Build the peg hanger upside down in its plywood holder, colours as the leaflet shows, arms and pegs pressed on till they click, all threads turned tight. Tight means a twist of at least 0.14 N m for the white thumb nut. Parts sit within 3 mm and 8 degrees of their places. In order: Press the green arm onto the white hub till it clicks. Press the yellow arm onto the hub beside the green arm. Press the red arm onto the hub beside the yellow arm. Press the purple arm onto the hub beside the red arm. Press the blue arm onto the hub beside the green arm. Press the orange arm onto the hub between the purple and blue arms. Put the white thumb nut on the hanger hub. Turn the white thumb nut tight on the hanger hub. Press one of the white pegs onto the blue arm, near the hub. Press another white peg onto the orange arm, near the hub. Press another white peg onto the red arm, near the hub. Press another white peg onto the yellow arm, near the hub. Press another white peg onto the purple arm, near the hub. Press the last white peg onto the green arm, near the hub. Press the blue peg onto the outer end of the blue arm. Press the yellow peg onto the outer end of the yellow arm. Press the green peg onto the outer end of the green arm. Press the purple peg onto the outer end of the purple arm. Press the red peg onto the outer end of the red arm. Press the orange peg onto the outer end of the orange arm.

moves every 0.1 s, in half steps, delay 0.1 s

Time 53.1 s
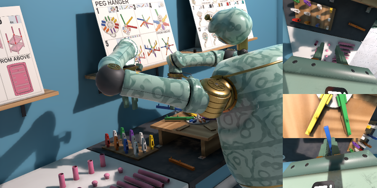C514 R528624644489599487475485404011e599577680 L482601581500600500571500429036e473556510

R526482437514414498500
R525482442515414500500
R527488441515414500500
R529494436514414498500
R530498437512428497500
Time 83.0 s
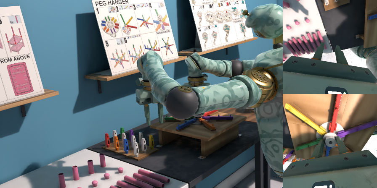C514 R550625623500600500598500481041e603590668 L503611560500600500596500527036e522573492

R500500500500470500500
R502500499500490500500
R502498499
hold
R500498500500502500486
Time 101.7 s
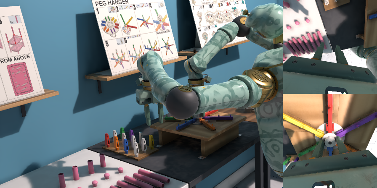C514 R550626624499600500585500448040e607538652 L503611560500600500596500527036e522573492

R504504498
R504504498502496499500
R504504498502476499500
R502504499499452498500
R502504499499426498500
R502502499500406500500
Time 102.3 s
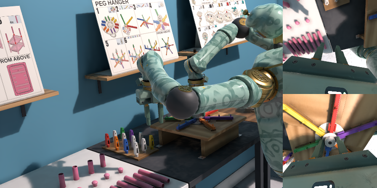C514 R550626624500600500597500478040e607541656 L503611560500600500596500527036e522573492

R501502497500396500500
R502502499500394500500
R500502500500394500500
R500502500500394500500
R500502500500396500500
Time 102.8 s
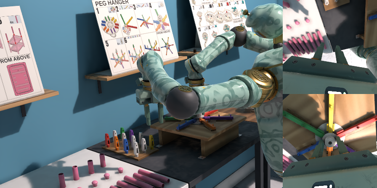C514 R550626623500600500579500561040e606550663 L503611560500600500596500527036e522573492

R500500500500396500500
R500500500500394500500
R500500500500396500500
R500500500501396502500
R500500500501398502500
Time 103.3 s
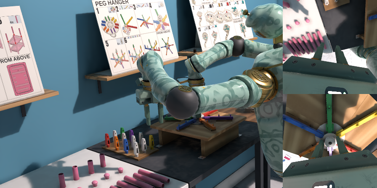C514 R550626623500600500483500598040e605563669 L503611560500600500596500527036e522573492

R500500500502398499500
R500500500502400499500
R502500499500418500500
R502500499500442500500
R500500500501470502500
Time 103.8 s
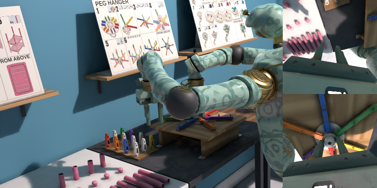C514 R550627623500600500417501555040e604572671 L503611560500600500596500527036e522573492

hold
hold
hold
R502500499500500500486
hold
hold
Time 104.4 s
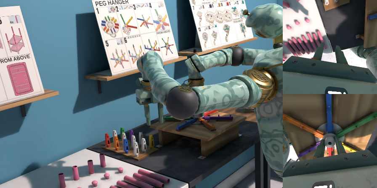C514 R550627623500600500414500552031e604573671 L503611560500600500596500527036e522573492

hold
R501500502500512500493
R501500502500534500504
R500500500500562500500
R500500500500588500500
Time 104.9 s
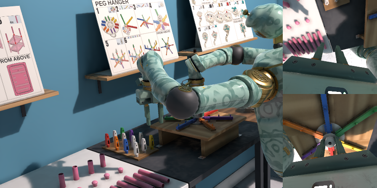C514 R550627623500600500430500572031e604570671 L503611560500600500596500527036e522573492

R500502500500602500500
R502502499499606498500
R502502499499606498500
R502502499498608501500
R502502499498608501500
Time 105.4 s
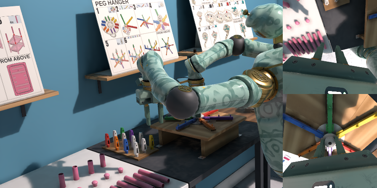C514 R550626624500600500523500597031e605558667 L503611560500600500596500527036e522573492

R504504498500606500500
R502504499500594500500
R502504499500574500500
R502504499500546500500
R502504499500520500500
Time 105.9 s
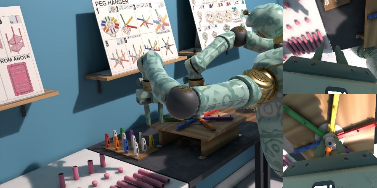C514 R550626624500600500584500554031e606549663 L503611560500600500596500527036e522573492

hold
hold
R501504497500516500500
R501504497500536500500
R501504497500544500500
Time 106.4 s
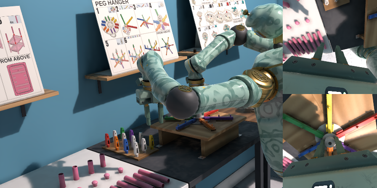C514 R550626624500600500592500539031e606547661 L503611560500600500596500527036e522573492

R502504499500542500500
R502504499498526501500
hold
hold
R501504497500516500500
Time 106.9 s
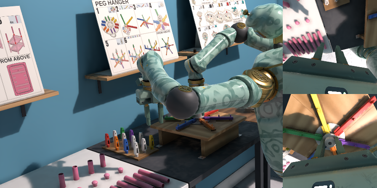C514 R550626624500600500598500519031e606545660 L503611560500600500596500527036e522573492

R501504497500538500500
R501506497500560500500
R502506499500574500500
R502506499500566500500
R502506499500548500500
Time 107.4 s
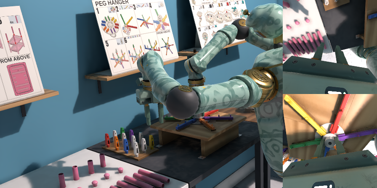C514 R550626624500600500594500466031e607540655 L503611560500600500596500527036e522573492

R502506499500526500500
hold
hold
R502506499500498500517
hold
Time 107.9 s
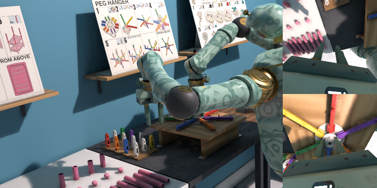C514 R550626624500600500589500455042e607539654 L503611560500600500596500527036e522573492

hold
hold
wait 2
R501504497500494500500
R501502497500476500500
R501502497500454500500
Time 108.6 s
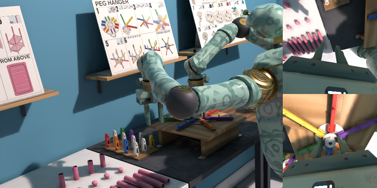C514 R550626624500600500592500461048e607540654 L503611560500600500596500527036e522573492

R502500499500426500500
R502500499500404500500
R502500499500396500500
R500500500500396500500
R500500500500396500500e500534526
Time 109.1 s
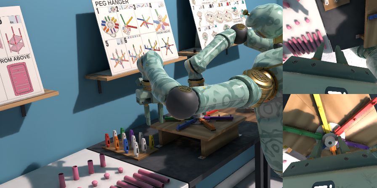C514 R550627623500600500590500543049e606549663 L503611560500600500596500527036e522573492

R500498500501396502500
R501498497500398500500
R502498499500398500500
R500500500500398500500
R500500500500398500500
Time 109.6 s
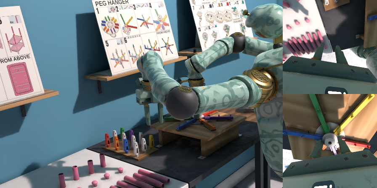C514 R550626623500600500514500599048e605559668 L503611560500600500596500527036e522573492

R500498500500398500500
R500498500503398501500
R500500500503398501500
R500500500500396500500
R502500499500398500500
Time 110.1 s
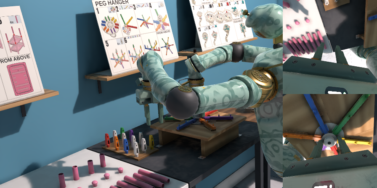C514 R550627624500600500425500566048e604570671 L503611560500600500596500527036e522573492

R502498499503398501500
R499498498503398501500
R499500498500402500500e497544497
R500500500500420500500
R501500502501442502500
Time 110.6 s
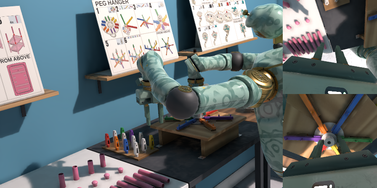C514 R550627624500600500402500482048e604581670 L503611560500600500596500527036e522573492

R502498499501468502500
hold
hold
hold
R502500499500502500478
hold
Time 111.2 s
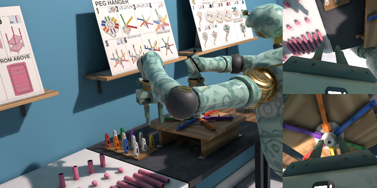C514 R550627623500600500405500468048e604582670 L503611560500600500596500527036e522573492

hold
hold
hold
R499498498500500500495
hold
hold
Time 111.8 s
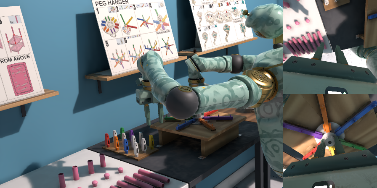C514 R550627624500600500405500469030e603582670 L503611560500600500596500527036e522573492

R500500500500522500500
R500500500500548500500
R499500498500576500500
R499500498500598500500e503466503
R499500498498606501500
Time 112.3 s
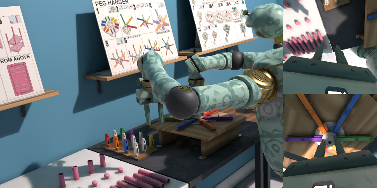C514 R550627624500600500401500512030e604578671 L503611560500600500596500527036e522573492

R499500498498608501500
R499500498498608501500
R499502498498610501500
R499502498500610500500
R499502498500608500500
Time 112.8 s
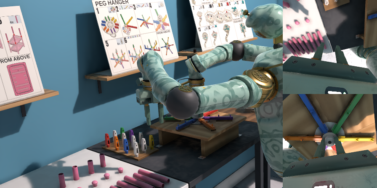C514 R550627623500600500468500595030e605564669 L503611560500600500596500527036e522573492

R499502498498608501500
R500502500498610501500
R500502500500610500500
R498504501500606500500
R502502499500588500500
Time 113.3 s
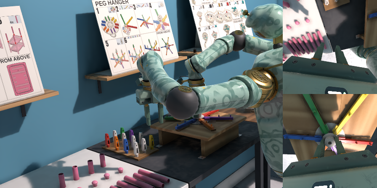C514 R550627624500600500563500578032e605553665 L503611560500600500596500527036e522573492

R502502499500564500500
R500502500500536500500
R500500500
hold
hold
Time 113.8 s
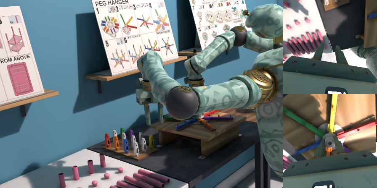C514 R550627624500600500584500555030e606549663 L503611560500600500596500527036e522573492

R502500499500518500500
R502500499500538500500
R502502499500548500500
R502502499500546500500
R500502500500530500500
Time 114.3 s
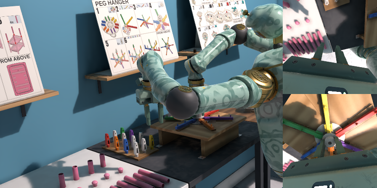C514 R550627623500600500596500529032e606546661 L503611560500600500596500527036e522573492

hold
hold
R500502500500502500510 L502500499500502500492
R500502500500502500509
hold
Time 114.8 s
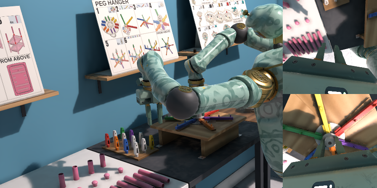C514 R550627623500600500597500524041e606546660 L503611560500600500596500526028e522573492

hold
R502500499 L499500503500498500500
R502490499 L491508519500490500500
R503476501 L483518537500478500500
R510466513 L478524550500452500500
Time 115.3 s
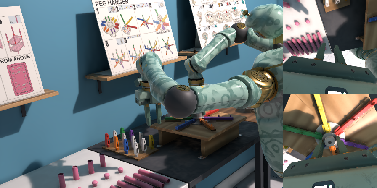C514 R550624623500600500597500523040e607544660 L501613564500600500594500534028e520572496

R520464526 L474524556500428500500
R537466547501500502500 L473526559501418502500
R554470566 L475526560503414501500e476478551
R567478576 L475526560503414501500e479476554
R569486577 L475526558501414502500
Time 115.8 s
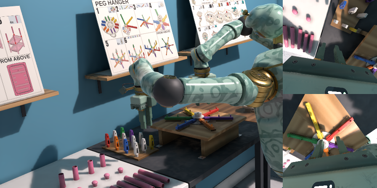C514 R559616635499600500597501523040e616539669 L494620579500600500553500585028e514567507

R568490580 L473526559500414500500
R567492578 L473526559502414499500
R569490577501500497500 L473526559503414501500
R570488579 L475526558501416502500
R570490579 L475528558501416502500
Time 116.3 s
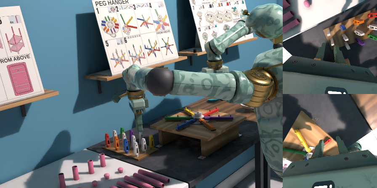C514 R580613659499600500597501523040e643537687 L486628596500600500468501595028e509563528

R568490580 L475530558501420502500
R567490578 L477530553502442499500
R567490576 L483528542502468499500
R557492563 L490516524501486502500
R543494547
